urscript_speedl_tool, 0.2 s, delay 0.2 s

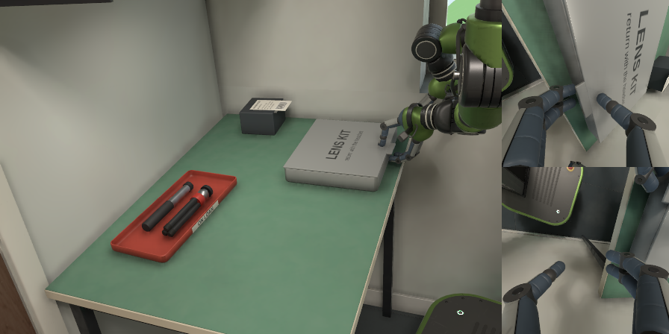R 431 617 1239, -17 98 3, -98 -17 14, 59, tips 0 -39 145, 12 38 146, -12 38 146. L 290 625 1158, -43 79 43, -57 -61 55, 29, tips 0 25 146, 12 -21 146, -12 -21 147. Base. Camera 668, -5 48 87, 99 11 0

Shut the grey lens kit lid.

speedl(in_tool([-0.002, 0.001, 0.001, 0.00, 0.00, 0.00]), a=5) # right
rq_move(134) # right
set_thumb([0.000, 0.000, 0.000]) # right
set_index([0.000, 0.000, 0.000]) # right
set_middle([0.000, 0.000, 0.000]) # right
speedl(in_tool([-0.020, -0.014, -0.055, 0.00, 0.00, 0.00]), a=5) # left
rq_move(155) # left
set_thumb([0.000, 0.019, -0.002]) # left
set_index([0.000, 0.000, 0.000]) # left
set_middle([0.000, 0.000, 0.000]) # left
set_base([0.000, 0.000, 0.00])
